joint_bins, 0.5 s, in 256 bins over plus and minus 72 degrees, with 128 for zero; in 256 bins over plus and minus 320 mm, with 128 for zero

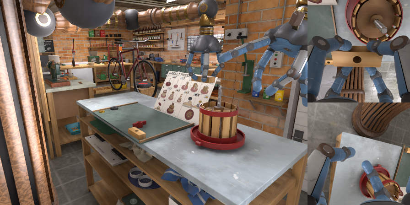R joints 83 111 -103 107 -53 90 138, 456 -497 328, -39 23 -89, 53 85 -1, 27, tips 0 -24 179, 146 0 158, 0 23 179, -146 0 157. L joints 6 94 -89 86 -86 91 32, 642 -160 302, -1 0 -100, 67 -74 -1, 53, tips 0 36 178, 36 2 178, -3 -36 177, -38 -2 178. Torso joints 467. Base. Camera -117 -721 439, 61 74 -27, 77 -64 -2

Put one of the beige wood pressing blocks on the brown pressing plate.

128 128 128 128 128 128 128 35 128 128 128 128 128 128 128 128 128 128 128 128 112 127 126 100 127 128 116 48 128 128 128 128 128 128 129 128 128 128 128 128 128 128 128 128
